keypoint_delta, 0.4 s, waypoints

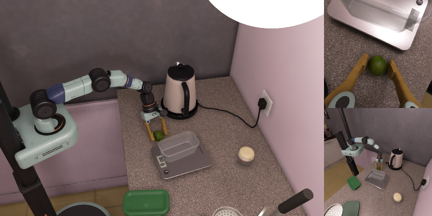R -18 1060 927, 26 89 -38, -86 3 -50, 48. Camera 1080, 0 70 72, 100 0 0

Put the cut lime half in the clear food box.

R503425491499499501508501504
